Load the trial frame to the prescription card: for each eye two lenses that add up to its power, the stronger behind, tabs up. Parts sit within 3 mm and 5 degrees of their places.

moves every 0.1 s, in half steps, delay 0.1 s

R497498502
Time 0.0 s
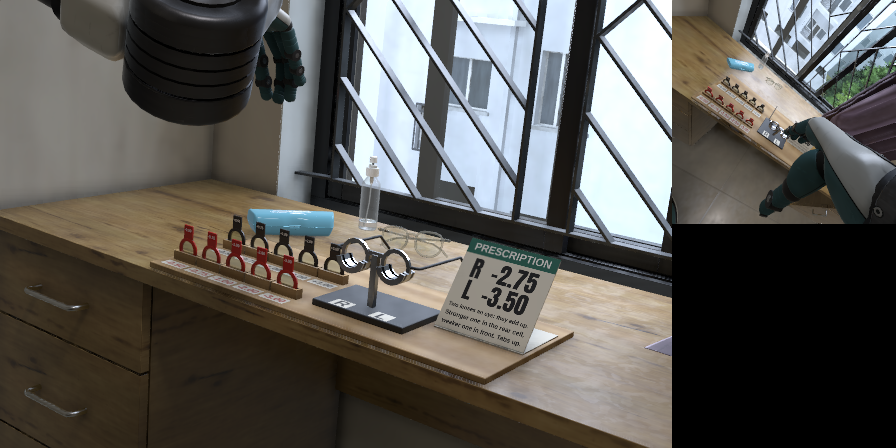C514 R470532515500600500560500580096t515488623i521606624m504606625r487607622l472604602e470511424

Rm500498500
Ri498500500m500481499r500489501l500498501
Ri496500500m500456485r500458494l502476507
Ri495500500m502445462r502437467l506446496
Rm502460457r503451448l507440468
Ri498500500m502484470l505463455
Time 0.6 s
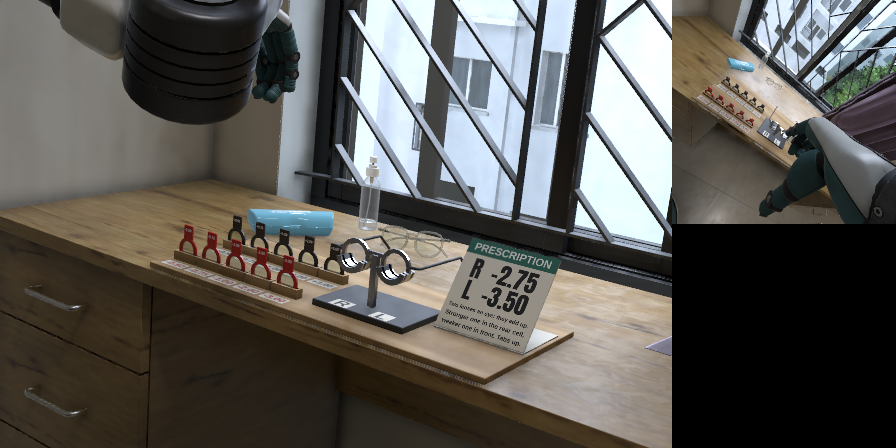C514 R470532515500600500560500580075t515488623i517605624m505552598r489549601l476561605e470511423

Rm501496488l501490465
R498496504m500499494l500500486
Rt500501500i500499500m500500495r500500495l500501494
R500496507502504503500t500512501i500489501
R505498511505508507500t500515501i500487501
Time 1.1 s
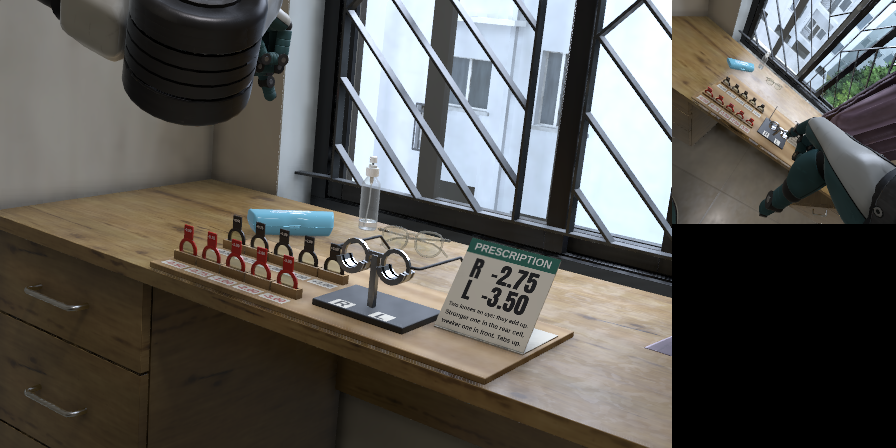C514 R470532516500600500560500580069t515489623i515604624m506544575r490540568l478539561e470512424

R516500523510520518500t500514501i500485501
R525502536516532530500t500513500i500486500
R532504546520542540500t500514500i500487500
R535506551522546543500t500513500i500488500
R534510549522548546500t500511500i500488500
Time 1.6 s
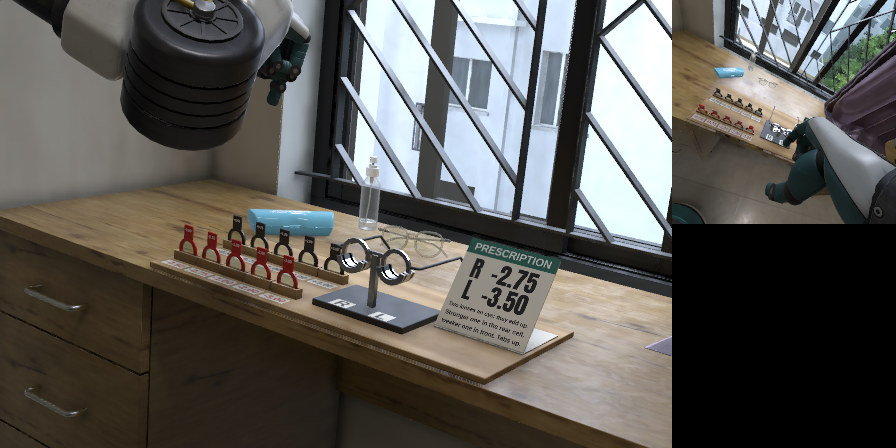C514 R475533523480597514576507564034t515513624i515580625m506544574r490540566l479539560e468520431

R533510548523550547500t500509500i500495500
R529512545520550547500t500502500i500495500
R526512545518550546500t500502500
R525512543516550547500t500503499i500495499
R524512542516550547500t501514497i501486497m500500498r500500498l500500498
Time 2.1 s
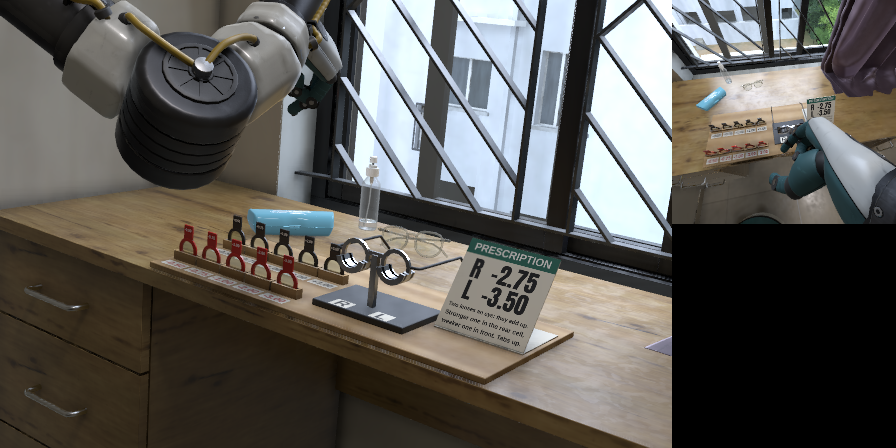C514 R482535535456579543589532532020t515522624i516570625m506544574r490540566l479539560e466529440

R523514540514550549500t500504499i500496499m500499500r500500499l501500500
R522516538513552550500t501509498i501492498m500500498r500501498l500500498
R521516537511552551500t499494502i499508502m500500501r500500501l500500501
R520518535510552549500
R517518532509550548500m500500502
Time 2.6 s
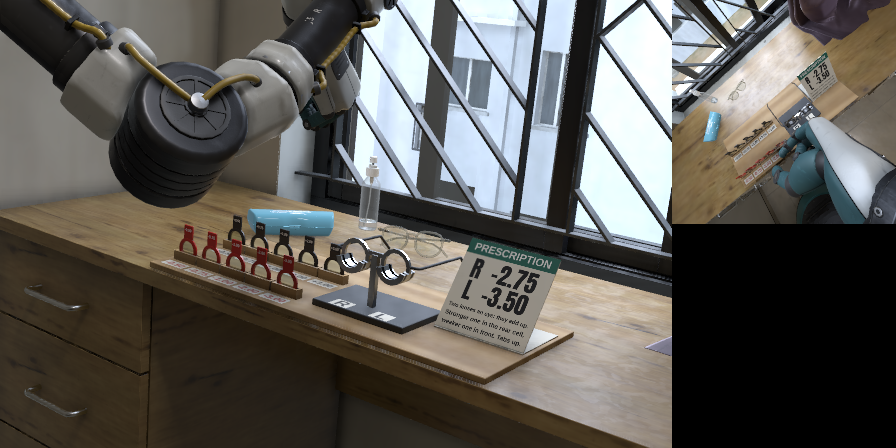C514 R488539546453553571575566501010t515528624i516565625m506543573r490540565l479539559e463534448

R517518532507552549500
R517518527505552550500
R514520527504552551500
R512522524503552549500
R512522524503552549500
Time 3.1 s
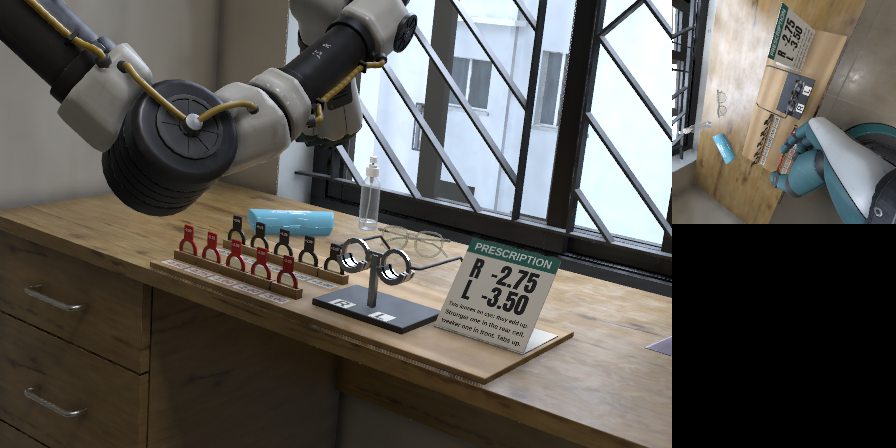C514 R493543553468533589542589482017t515524625i515569626m506543574r490540566l479539560e461537453

R511522519503552549500
R510522518501552550500
R509522516498550550500
R506524515497552551500
R502524513495552549500
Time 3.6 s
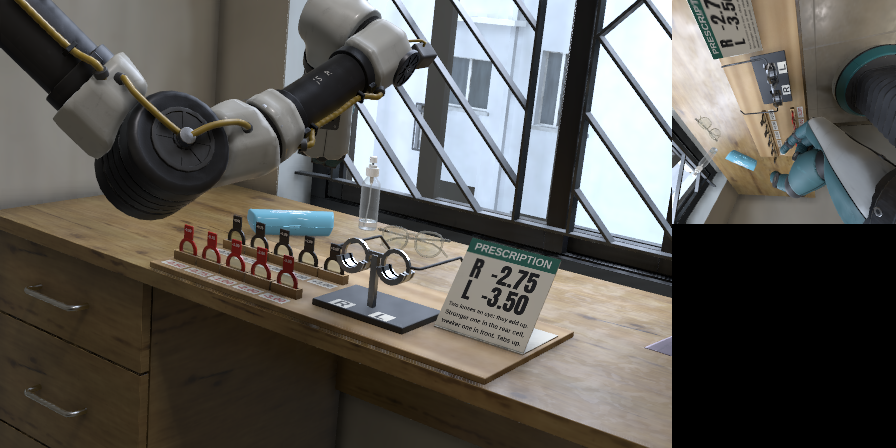C514 R498549559500525597487596475017t515524625i515569626m506543574r490540566l479539560e458541460

R501526512495552549500
R500526510495550549500
R497526509495550549500
R492526510494550551500
R491526511492550552500
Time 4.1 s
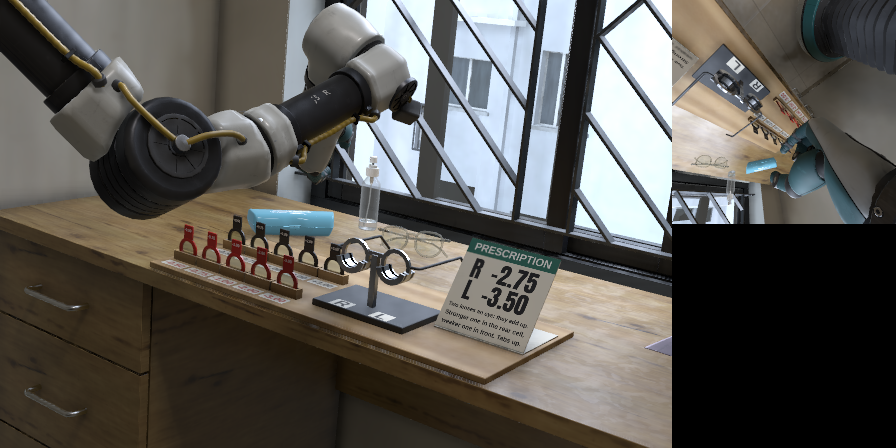C514 R499557561528535589440579488017t515524625i515569626m506543574r490540566l479539560e456542465

R488528511492550552500
R485528510491550550500
R480528509489550551500
R477526509489548551500
R475528510489548551500
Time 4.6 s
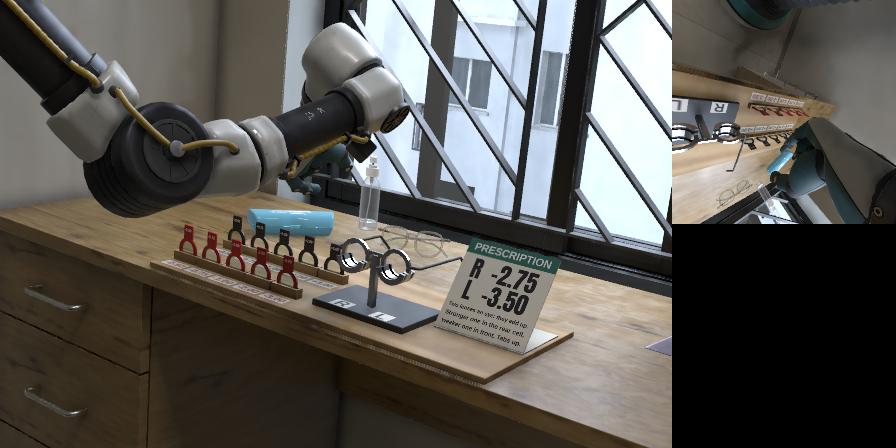C514 R497565563542557570413546515017t515524625i515569626m506543574r490540566l479539560e453544470

R474528511488548552500
R470530513488548552500
R469532514488546552500
R468542513487544551500
R468550513486540546500
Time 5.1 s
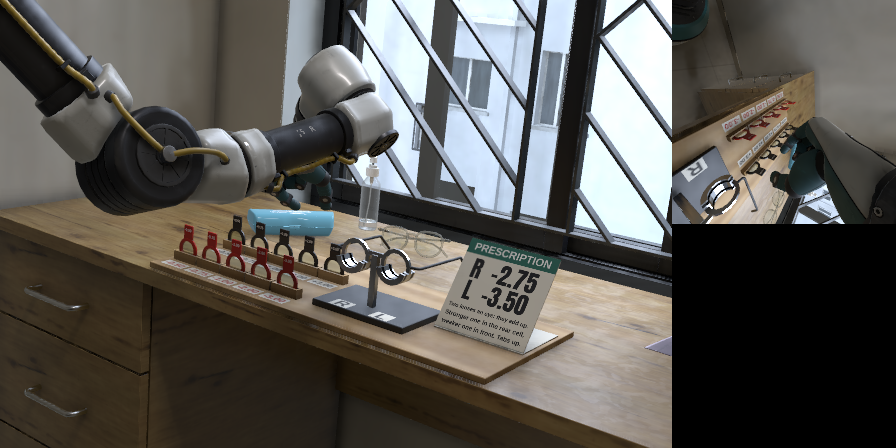C514 R490575566535581547412510547017t515524625i515569626m506543574r490540566l479539560e450545475

R472554509490530534500
R483548504494518519500
R493532500
R496516498
R497506500
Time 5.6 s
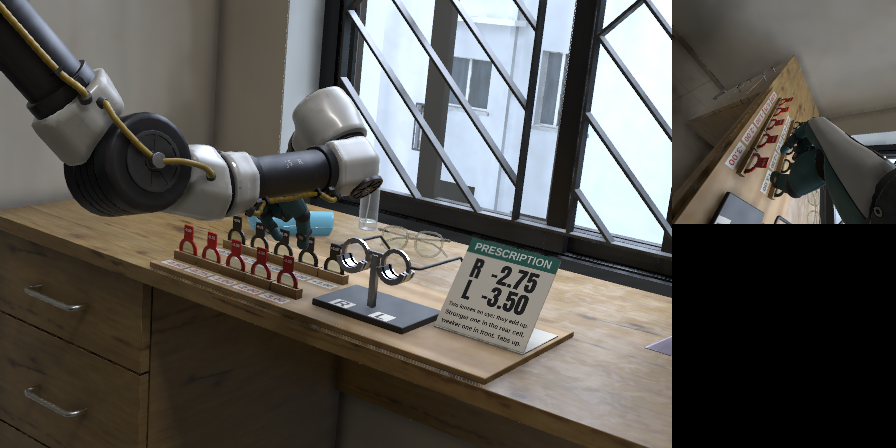C514 R486587567525590536422496562017t515524625i515569626m506543574r490540566l479539560e447547477

hold
hold
R497496500
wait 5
R496494498
hold
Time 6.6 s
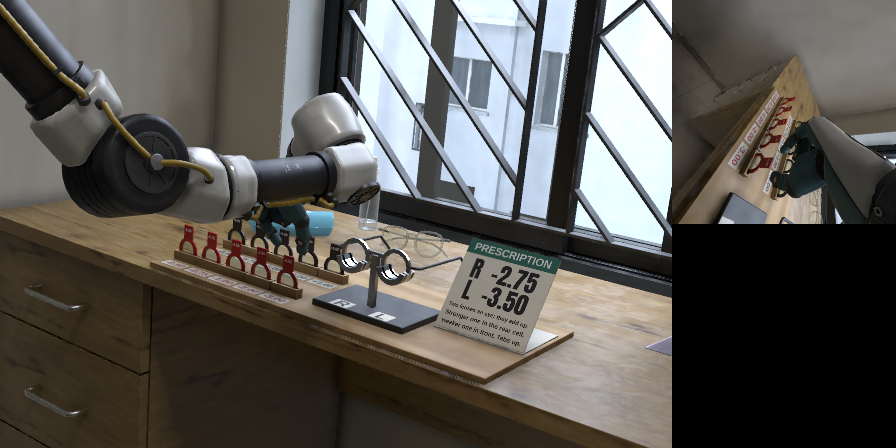C514 R486587567525590536422497562017t515524625i515569626m506543574r490540566l479539560e447547476

R494494499
hold
R497496500
hold
R499498498t501507500i500495500
R499508498498500501500
R499520496t500507500i500494500
R498524497t500506500i500494500
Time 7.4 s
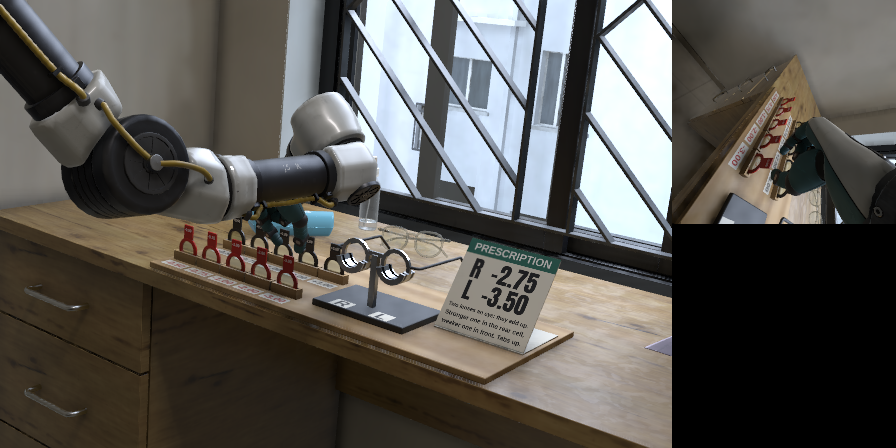C514 R486588566525590536422497562009t516530625i515565626m506543574r490540566l479539560e447547477

R496520498t499505500i500494500
R497512500t500501500i500497500
R497508500t501505498i501494498m500500499r500500499l500500499
R497504500t502510496i502490496m500500497r500500497l501500497
Rt501510497
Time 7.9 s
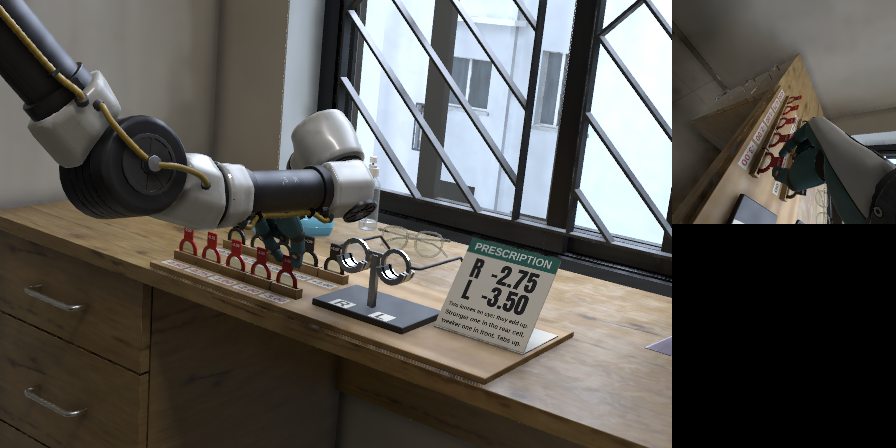C514 R486593566524590536422497562005t515532625i515561626m506543574r490540565l478539559e447547477

Rt501511497m500500497r500500497l501501497
Rt501510498i501491498m500500497r500500497
Rm500500497r500500497l500500498
Rm500500497r500500497l500500498
hold
Rm500500497r500501497l500501498
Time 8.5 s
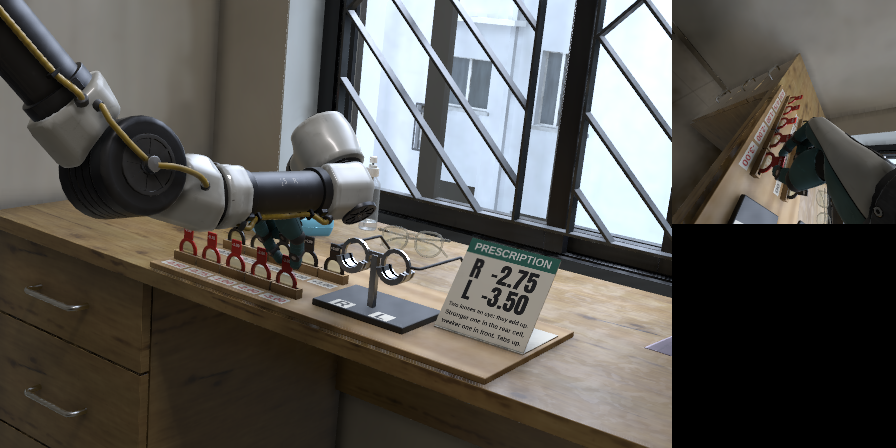C514 R486593566525590536422497562004t515533625i516561626m506544567r491540559l479540553e447547477

hold
R497496500m500500497l500501498
R497490500m500500497r499501499
R497474500
R498454501
R502426499m500501499r500501499l500501499
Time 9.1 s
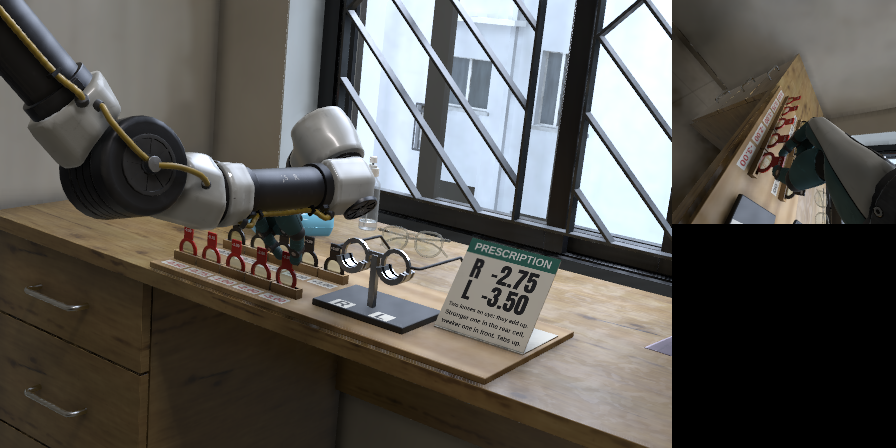C514 R486589566525590536422497562004t515533625i515561626m507544563r490541557l478541551e447547476

R507402495
R524390488
R544392479498500501500
R571412465
R590440457
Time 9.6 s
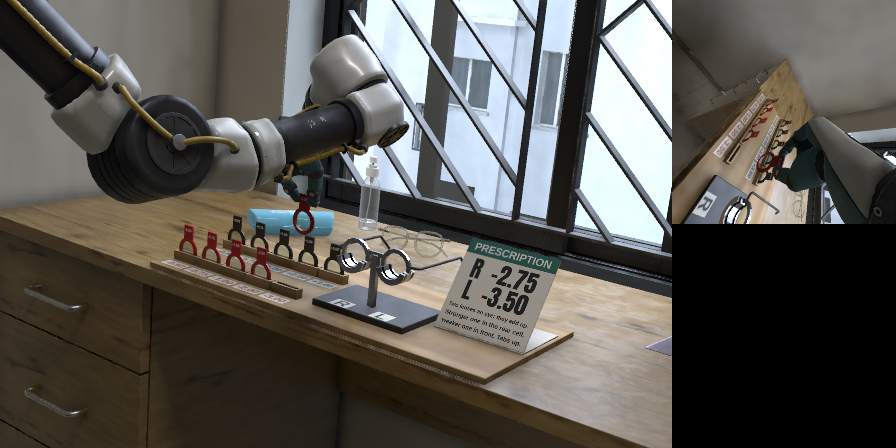C514 R494566562524590535422497562005t515533625i515561626m507545563r490542556l478542551e456540475

R602468451
R608484449
R599496453
R582504460499500498500
R554508472
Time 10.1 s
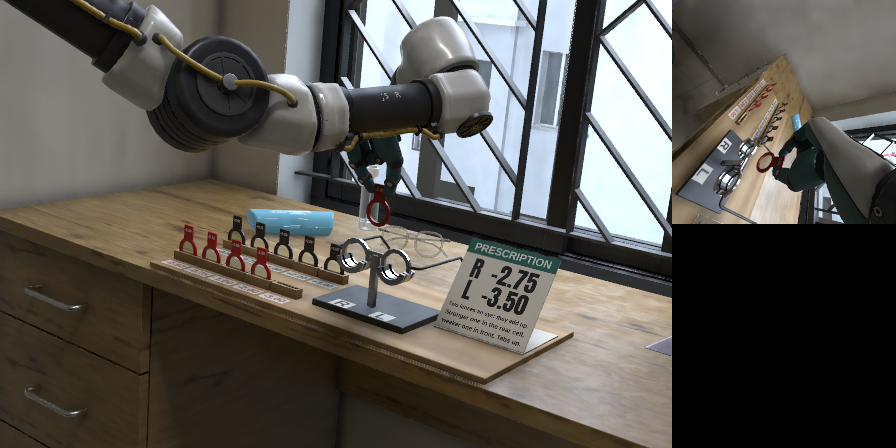C514 R518563551523591535422496562005t515533625i515561626m507545563r490542556l478542551e467525476

R529508485
R508506494
R499502498
hold
hold
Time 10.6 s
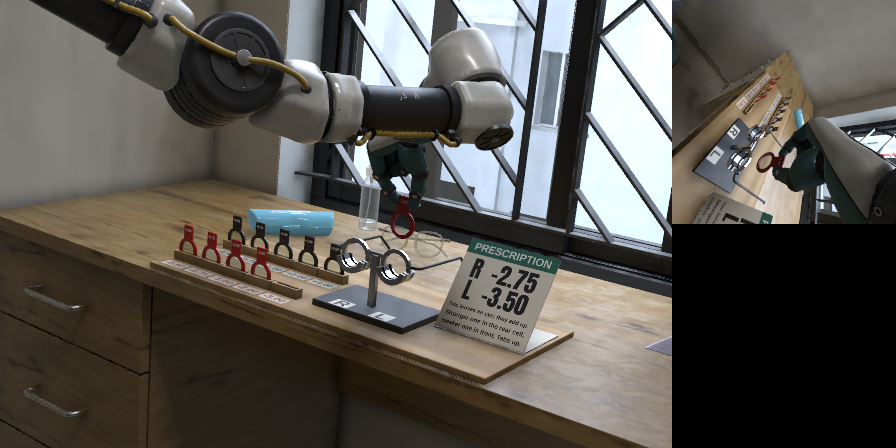C514 R523565549524591535422497562005t515533625i515561626m507545563r490542556l478542551e469522476

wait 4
R496502498
R498510497500502500500
R498524497
R498534497
R496540498503500500500
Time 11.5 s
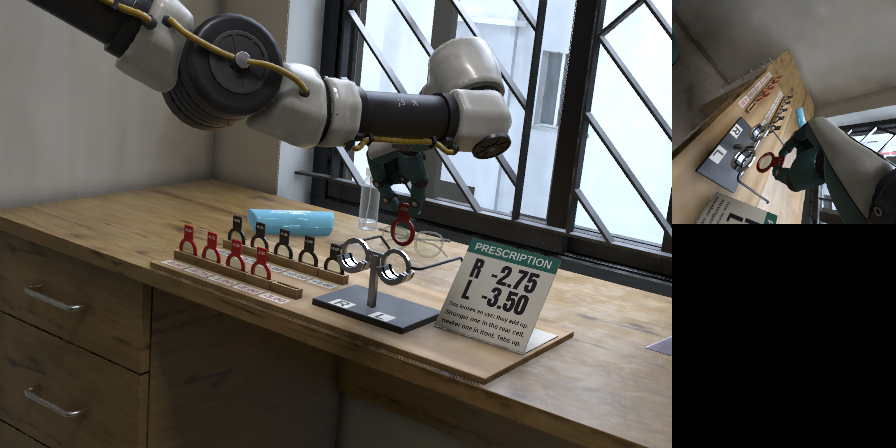C514 R523569549524591534422497563005t515533625i515561626m507545563r490542556l478542551e469523477

R497538500
R497530500
R497520500499500498500
R496512498
R494508499
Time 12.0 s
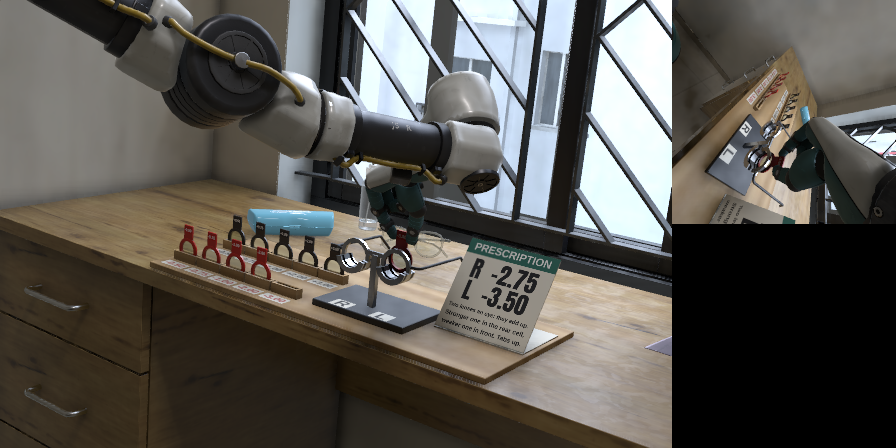C514 R523577549524590535422497563005t515533625i515561626m507545563r490542556l478542551e468522478

R494506499
R496504501t502510497r500501500
hold
hold
hold
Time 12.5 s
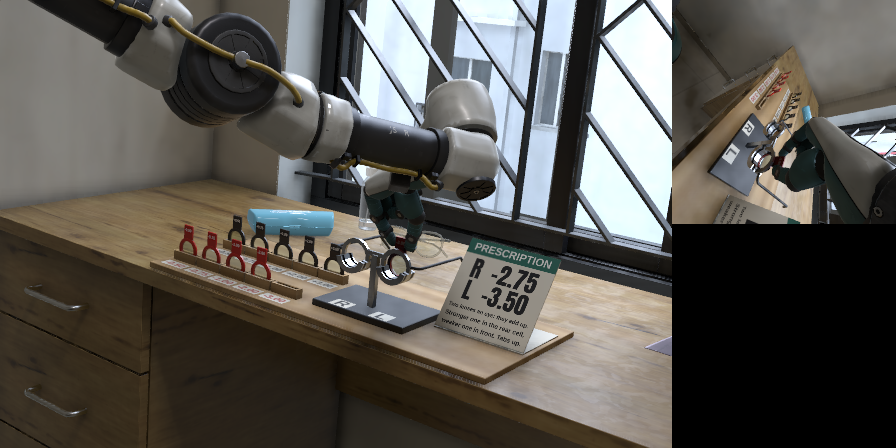C514 R523579549524590535422497563005t516533625i515561626m507545563r490543556l478542551e468522479

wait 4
R494494499
hold
hold
R496496498
Rt501507498i501493498
Rt500502499i500498499
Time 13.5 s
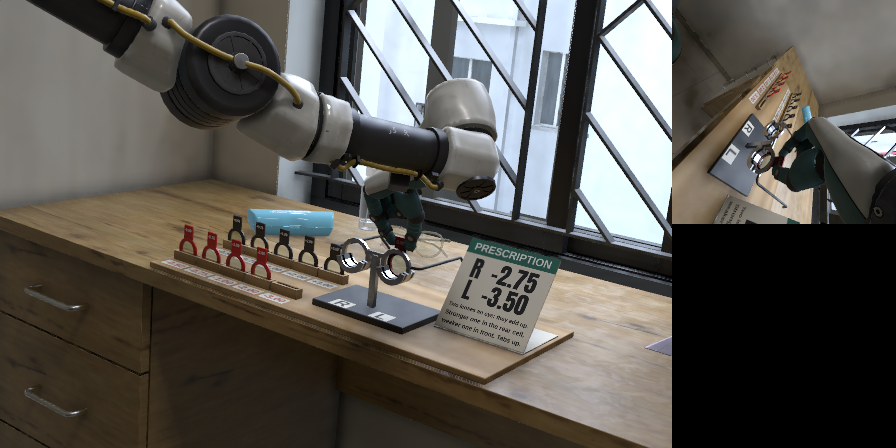C514 R523579549524590535422497563005t516533625i515561626m507545563r490543556l478542551e468523478

R496492498t500499500i500501500
R496488498t500497500i500503500
R496482498t500495500i500505500
R494472499t500491500i500509500m500499505r500499502l500498504
R492460503t500493500i500506500m500499504r500498506l500499503
